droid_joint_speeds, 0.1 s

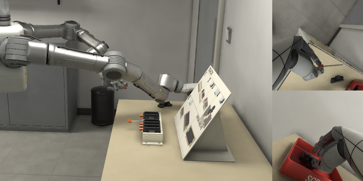R joints 79 27 -119 41 21 -37 123, 968 -245 38, 52 -18 -83, 79 -26 55, 16, tips 16 35 133, 26 67 135, 7 67 136, -11 44 67. L joints 79 44 -80 110 -132 63 49, 636 6 85, 78 -57 -27, 7 -34 94, 0, tips 17 -39 134, 18 -60 135, 7 -48 68, -11 -46 60. Torso joints 702. Base. Camera -52 -1755 645, 38 88 -30, 92 -39 2

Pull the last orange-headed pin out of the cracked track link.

[0.07, 0.08, 0.04, 0.16, 0.01, -0.07, -0.05, 0.78, -0.002, -0.014, 0.005, 0.000, 0.000, 0.000, 0.000, -0.014, 0.002, 0.000, 0.000, 0.000, 0.00, 0.00, 0.00, 0.01, 0.00, 0.00, 0.00, 1.00, 0.000, 0.000, 0.000, 0.000, 0.000, 0.000, 0.000, 0.000, 0.000, 0.000, 0.000, 0.000, 0.000, 0.000, 0.000, 0.00]
